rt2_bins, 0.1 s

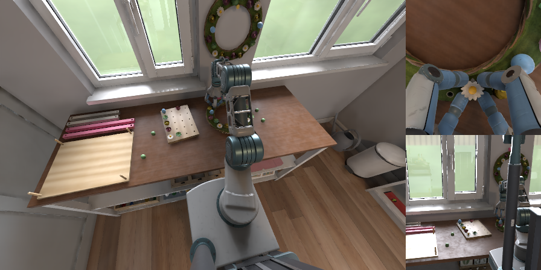R 701 -83 827, 0 0 -100, 26 97 0, 26, tips 0 -23 155, 21 0 156, 0 23 156, -24 0 156. Base. Camera 10 148 1490, 56 -12 -82, -21 -98 0

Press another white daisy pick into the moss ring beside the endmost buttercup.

0 128 128 124 128 128 128 237 128 128 128 128 128 128 128 128 128 128 128 128 128 128 128
